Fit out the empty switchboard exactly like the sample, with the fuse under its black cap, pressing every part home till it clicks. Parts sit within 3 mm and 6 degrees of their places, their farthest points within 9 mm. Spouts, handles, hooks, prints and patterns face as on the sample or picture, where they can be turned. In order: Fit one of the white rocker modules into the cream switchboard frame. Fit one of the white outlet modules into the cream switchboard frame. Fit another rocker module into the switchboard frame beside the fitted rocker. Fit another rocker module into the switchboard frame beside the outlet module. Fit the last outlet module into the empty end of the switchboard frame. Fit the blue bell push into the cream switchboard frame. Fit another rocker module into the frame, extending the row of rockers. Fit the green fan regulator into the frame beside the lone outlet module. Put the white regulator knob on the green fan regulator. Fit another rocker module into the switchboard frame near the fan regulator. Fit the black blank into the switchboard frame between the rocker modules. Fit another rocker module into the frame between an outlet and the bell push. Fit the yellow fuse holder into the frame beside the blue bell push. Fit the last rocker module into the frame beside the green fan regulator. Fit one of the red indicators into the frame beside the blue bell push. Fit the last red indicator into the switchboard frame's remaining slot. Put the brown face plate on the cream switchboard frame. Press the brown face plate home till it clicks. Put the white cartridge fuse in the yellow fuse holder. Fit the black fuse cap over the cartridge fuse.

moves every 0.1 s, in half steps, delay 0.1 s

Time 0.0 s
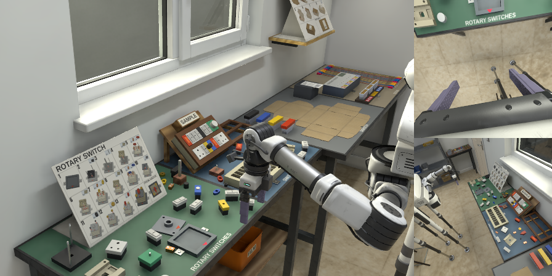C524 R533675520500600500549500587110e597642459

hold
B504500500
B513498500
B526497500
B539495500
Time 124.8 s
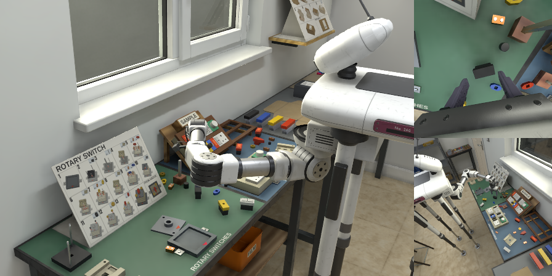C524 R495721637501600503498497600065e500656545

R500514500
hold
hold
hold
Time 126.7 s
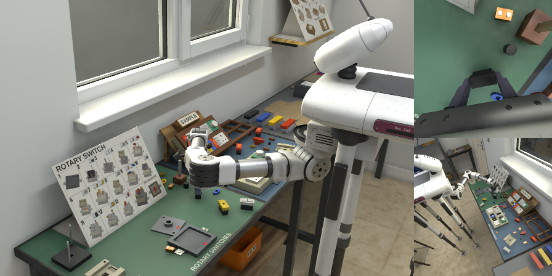C524 R495731638500600500496500600054e499660548

R500494500500500500490
R500484500500500500490
R501466502
R504446502
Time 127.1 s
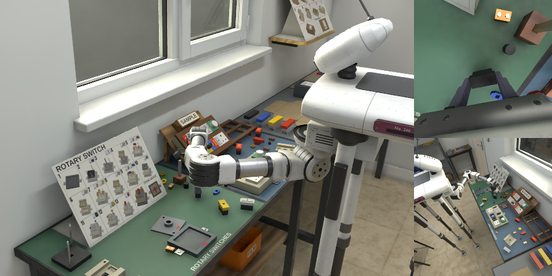C524 R495729638500600500496500600054e499659548

R513428511500494500500
R529416525500486500500
R548424541500476500500
R567448558500468500500
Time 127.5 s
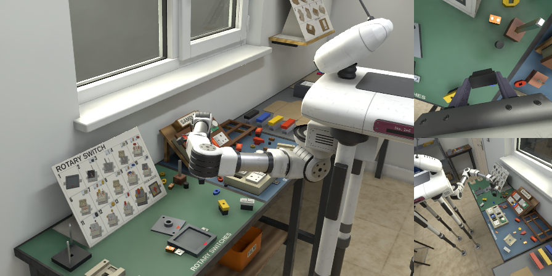C524 R498715641499600501491499600054e499651549

R578472568499464498500
R580488571499462498500
R579496569500460500500
R581500568502460499500
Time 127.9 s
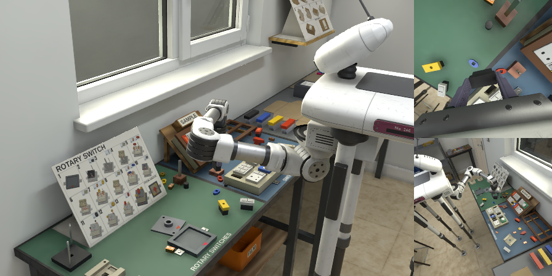C524 R515708656500600499463500593054e498645564

R582500570502462499500e500494589
R580500571502462499500e505496595
R579502569500460500500
R580504567501462502500
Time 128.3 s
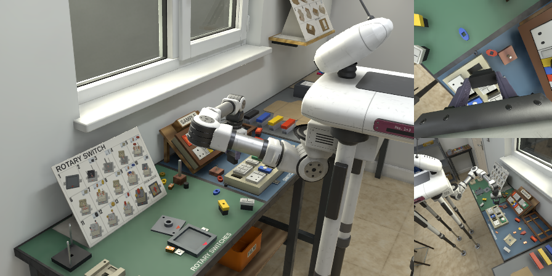C524 R533708670500600500439500579054e498642584

R572506562503466501500
R561512552502470499500
R545520540502476499500
R535528531500482500500
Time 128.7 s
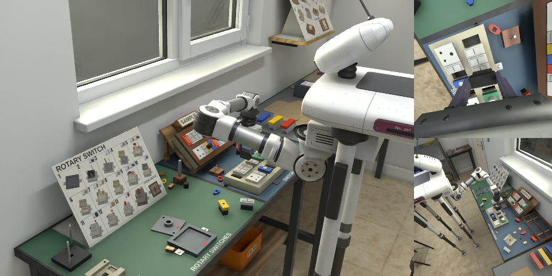C524 R547710682500600500421500562054e502641602

R523532519500488500500
R512530509
R504522502
hold
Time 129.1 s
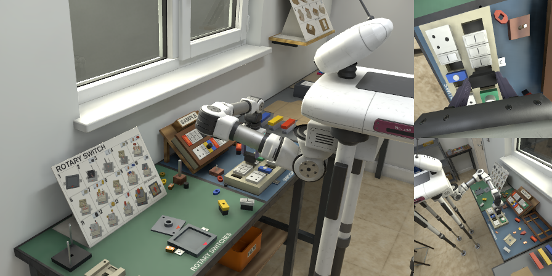C524 R551715685500600500417500556054e504643609

hold
hold
R497504499
R497512499
R497518499
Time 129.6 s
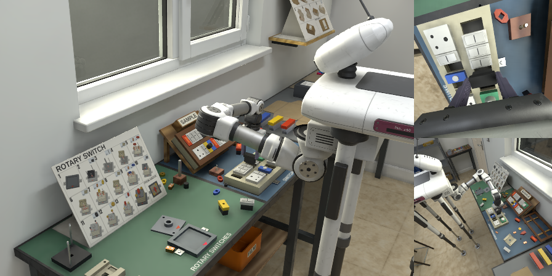C524 R551717685500600500417500556054e504644609

R500520500
R500522500
R500522500
R500520500
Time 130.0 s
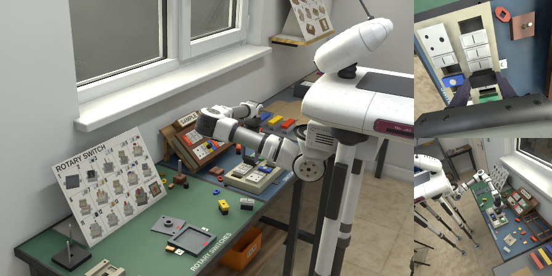C524 R551721685500600500417500556054e503646609

R500520500
R500522500
R500522500
R500522500
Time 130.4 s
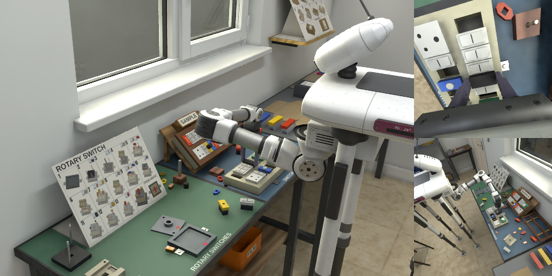C524 R551725685500600500417500556054e503648610

R500526500
R500526500
R499530498
R499532498
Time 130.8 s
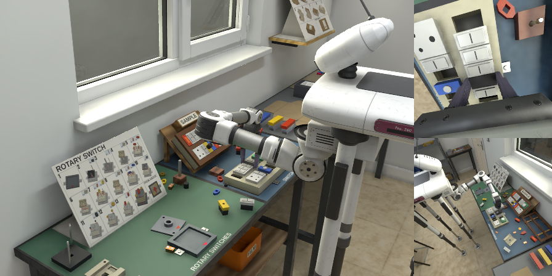C524 R551727685500600500417500556054e503650610

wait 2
R499518498
R500504500500500500510
R500500500500500500509
hold
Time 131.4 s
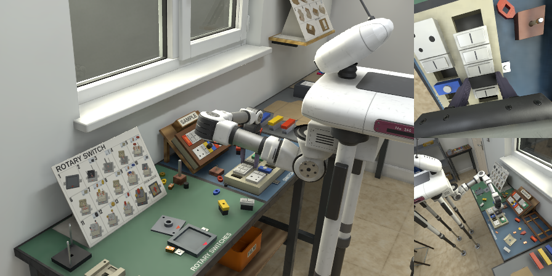C524 R551727685500600500417500556054e503649610

hold
hold
hold
hold
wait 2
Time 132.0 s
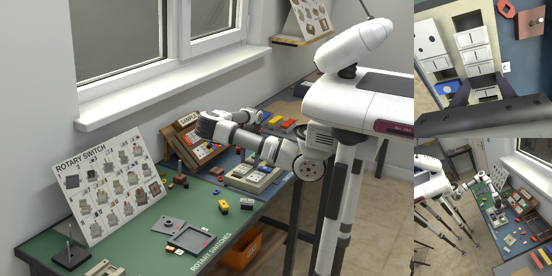C524 R551727685500600501417500556054e503649610

hold
R500498500
R500490500
R500478500
R500460500
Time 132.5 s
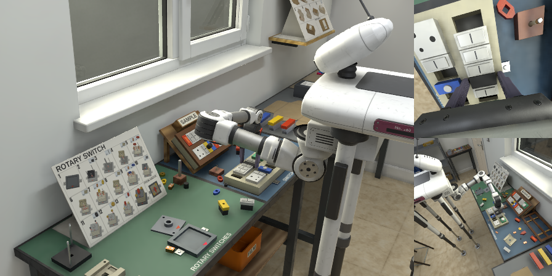C524 R551727685500600501417500556063e503649610

R500448500
R500452500
R499468498
R500486500
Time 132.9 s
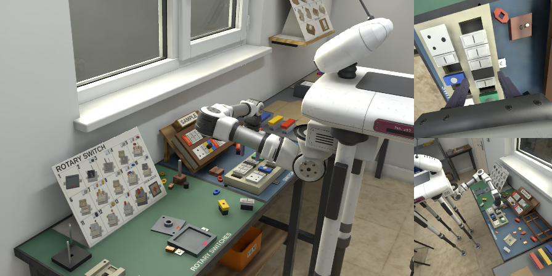C524 R551717685500600501417499556063e504644609

R500496500
hold
hold
B499499500
B499496500
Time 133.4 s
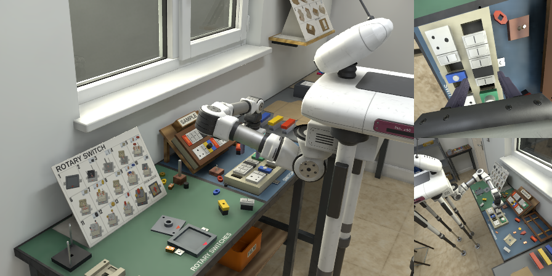C524 R551715685500600501417500556063e504643608

B499491500
B498486500
B497481500
B497477499
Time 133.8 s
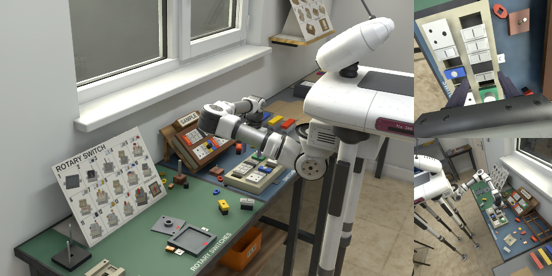C524 R554716689500600501417500556063e506643611

B497472499
B496469499
B495465500
B495463500
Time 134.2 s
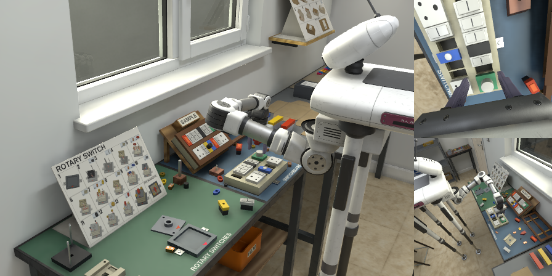C524 R561716699500600501417500556063e513643620

B495460500
B495458499
B494457499
B494456499
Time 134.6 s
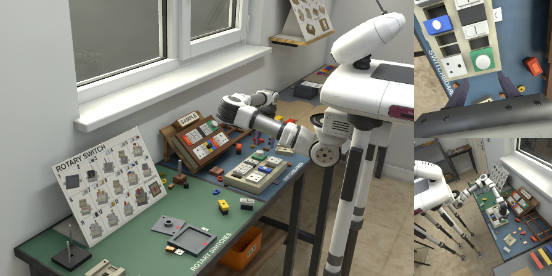C524 R570716711500600501418500557063e523643634

B494455499
B495455499
B495456499
B494458500
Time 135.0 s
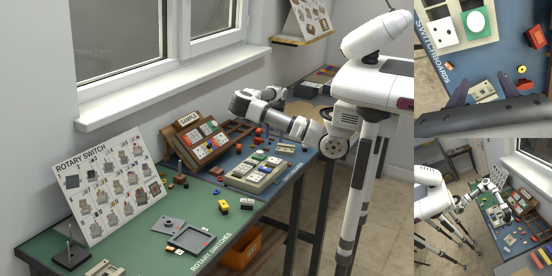C524 R584716728500600500418500557063e534643650

B494460500
B495462499
B496464499
B496467500
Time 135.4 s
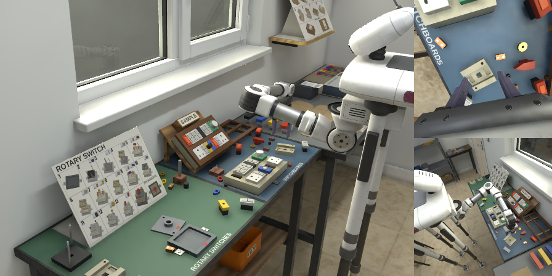C524 R593715740500600501418500557063e545643664

B496471500
B496475499
B497479499
R500500500 B498484500
